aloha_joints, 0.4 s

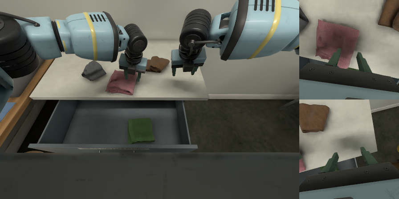R joints 131 30 -104 100 -99 82 -107, 561 -147 894, 25 -13 -96, -4 -99 13, 69. L joints 126 12 -111 75 93 -79 57, 590 84 829, 8 16 -98, -9 -98 -17, 49. Torso joints 363. Base. Head 0 58. Camera 199 0 1249, 53 0 -85, 0 -100 0
[2.206, 0.206, -1.935, 1.311, 1.617, -1.378, 0.998, 0.44, 2.291, 0.518, -1.821, 1.752, -1.720, 1.432, -1.871, 0.63, 0.363, 0.000, 0.000, 0.000, -0.002, 1.011]

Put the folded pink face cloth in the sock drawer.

[2.190, 0.203, -1.939, 1.302, 1.606, -1.367, 0.998, 0.44, 2.291, 0.518, -1.821, 1.752, -1.720, 1.432, -1.870, 0.63, 0.363, 0.000, 0.000, 0.000, -0.002, 1.010]
